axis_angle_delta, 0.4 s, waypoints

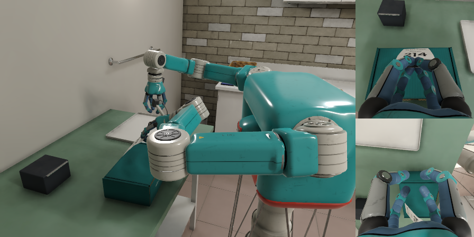R 480 -252 204, 1 0 -100, -56 83 0, 30, tips 0 -22 123, 22 0 123, 0 22 123, -21 0 123. L 482 -37 184, 81 -15 -56, 26 -77 58, 2, tips 0 7 123, 7 0 124, 0 -8 123, -6 0 124. Base. Camera 315 762 605, 6 -92 -40, -100 -7 2

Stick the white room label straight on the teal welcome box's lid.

right position: 0.0 0.0 -0.1; rotation: -0.74 -0.27 -0.62 0.4; gripper: 3.0; thumb: 0.0 0.0 0.0; index: 0.0 0.0 0.0; middle: 0.0 0.0 0.0; ring: 0.0 0.0 0.0
left position: -0.2 0.0 -1.4; rotation: 0.35 0.70 -0.63 0.1; gripper: 0.0; thumb: 0.0 -0.7 -0.4; index: -1.2 0.1 -0.6; middle: 0.2 0.8 -0.4; ring: 1.3 0.0 -0.7
base: -0.1 0.0 0.0
